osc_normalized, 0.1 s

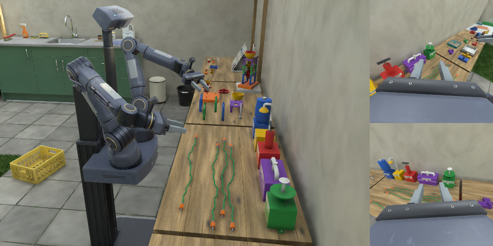R 361 -327 410, 88 34 -33, 34 -94 -4, 40. L 415 91 446, 61 -73 -31, -77 -64 0, 40. Base. Camera 516 -1505 944, -11 91 -40, 99 12 0

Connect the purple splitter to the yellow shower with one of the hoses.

[0.067, -0.008, -0.089, -0.009, 0.055, -0.102, 0.27, 0.059, 0.026, -0.102, 0.024, 0.042, 0.153, 0.28, 0.000, 0.000, 0.000]
